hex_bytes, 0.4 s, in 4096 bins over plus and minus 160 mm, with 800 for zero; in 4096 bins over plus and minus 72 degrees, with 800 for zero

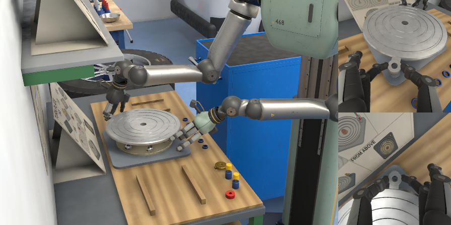R -279 809 1604, -35 93 13, 34 0 94, 23, tips 0 -21 144, 23 79 145, 0 20 146, -23 78 145. L 22 816 1436, -77 59 24, 33 4 94, 24, tips 0 21 144, 23 -78 145, 0 -20 146, -23 -78 145. Base. Camera 916, -2 45 89, 100 4 0

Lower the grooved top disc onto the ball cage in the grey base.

7EE7F683A800800800EDE8008008008008008008008008008008008007D880E8198068007FFEE2800800800800800800800800800800800800800800800
